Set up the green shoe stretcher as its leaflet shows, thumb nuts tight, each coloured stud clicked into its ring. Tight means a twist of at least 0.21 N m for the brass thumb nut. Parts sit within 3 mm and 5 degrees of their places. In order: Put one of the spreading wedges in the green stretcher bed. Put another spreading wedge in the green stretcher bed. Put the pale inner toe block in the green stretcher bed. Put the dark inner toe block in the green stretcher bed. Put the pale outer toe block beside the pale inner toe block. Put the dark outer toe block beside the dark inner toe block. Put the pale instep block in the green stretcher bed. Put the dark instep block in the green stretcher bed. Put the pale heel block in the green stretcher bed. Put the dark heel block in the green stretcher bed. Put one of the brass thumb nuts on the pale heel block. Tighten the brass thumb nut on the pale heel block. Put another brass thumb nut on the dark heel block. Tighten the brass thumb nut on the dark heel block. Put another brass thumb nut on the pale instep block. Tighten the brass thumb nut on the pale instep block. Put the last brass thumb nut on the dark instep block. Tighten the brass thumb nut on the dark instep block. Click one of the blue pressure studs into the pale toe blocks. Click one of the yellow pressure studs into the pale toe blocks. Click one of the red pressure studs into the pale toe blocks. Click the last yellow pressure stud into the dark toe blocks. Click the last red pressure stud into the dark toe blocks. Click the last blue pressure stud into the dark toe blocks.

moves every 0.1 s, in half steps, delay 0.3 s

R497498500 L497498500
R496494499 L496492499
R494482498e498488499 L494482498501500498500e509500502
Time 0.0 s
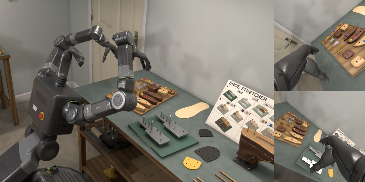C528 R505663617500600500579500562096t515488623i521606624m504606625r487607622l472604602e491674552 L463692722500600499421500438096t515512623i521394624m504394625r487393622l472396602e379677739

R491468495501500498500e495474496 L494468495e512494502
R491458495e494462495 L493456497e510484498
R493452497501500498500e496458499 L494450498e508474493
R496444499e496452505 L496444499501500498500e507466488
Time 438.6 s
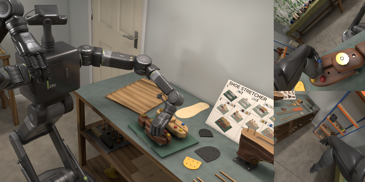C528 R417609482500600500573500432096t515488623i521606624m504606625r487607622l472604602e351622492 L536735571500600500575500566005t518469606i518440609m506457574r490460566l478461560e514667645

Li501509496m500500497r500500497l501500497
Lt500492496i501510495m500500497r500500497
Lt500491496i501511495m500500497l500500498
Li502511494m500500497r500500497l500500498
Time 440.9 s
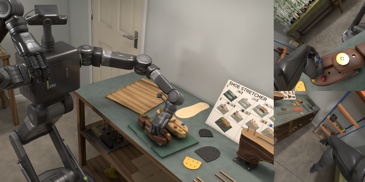C528 R417609482500600500573500432096t515488623i521606624m504606625r487607622l472604602e351622492 L536734571500600500575500566010t518471607i518437609m506456563r490459556l478459551e514667645

Lr500500502l500500503
Lr500500502
L499494502r500500502l500500502
L499474502r500500502
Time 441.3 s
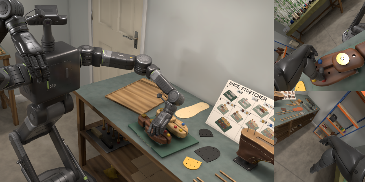C528 R417609482500600500573500432096t515488623i521606624m504606625r487607622l472604602e351622492 L536735571500600500575500566031t516485609i516422609m506456572r490459562l479461557e514667645

L497448503
L489422507
L479408514e501454537
L456408532e498454563
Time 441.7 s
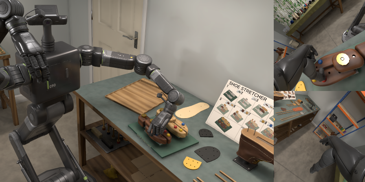C528 R417609482500600500573500432096t515488623i521606624m504606625r487607622l472604602e351622492 L536733571500600500575500566032t516486608i516421609m506456574r490460565l479461559e515666645

L436418551e492460586
L417434564e485468598
L411446569
L414456565
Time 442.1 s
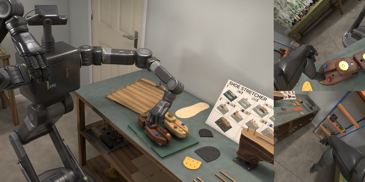C528 R417610482500600500573500432096t515488623i521606624m504606625r487607622l472604602e352622493 L530715575501600500575500566032t516486608i516421609m506456574r490460566l479461559e514657658

L424462556
L440468546
L454478535
L475488518
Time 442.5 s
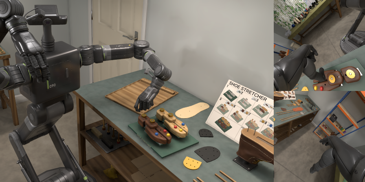C528 R417609483500600500573500432096t515488623i521606624m504606625r487607622l472604602e351622492 L516705587501600500575500566032t516486608i516421609m506456574r490460566l479461559e511654672

L489494507
hold
hold
hold
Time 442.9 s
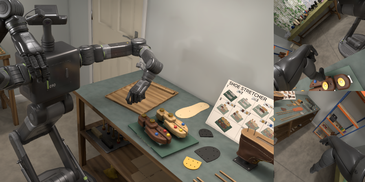C528 R417609483500600500573500432096t515488623i521606624m504606625r487607622l472604602e351622492 L506701594501600500575500566032t516486608i516421609m506456574r490460566l479461559e508654681

hold
hold
hold
hold
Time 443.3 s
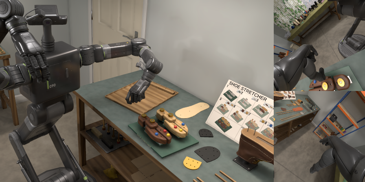C528 R417609482500600500573500432096t515488623i521606624m504606625r487607622l472604602e351622492 L506701594500600500575500566032t516486608i516421609m506456574r490460566l479461559e508654681

hold
hold
hold
hold
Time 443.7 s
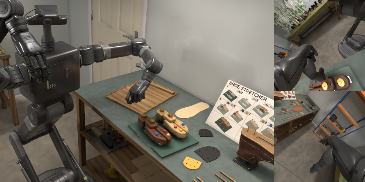C528 R417609482500600500573500432096t515488623i521606624m504606625r487607622l472604602e351622492 L506701594500600500575500566032t516486608i516421609m506456574r490460566l479461559e508654681

hold
hold
hold
hold
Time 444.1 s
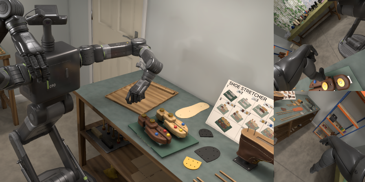C528 R417609482500600500573500432096t515488623i521606624m504606625r487607622l472604602e351622492 L506701594500600500575500566032t516486608i516421609m506456574r490460566l479461559e508654681

done
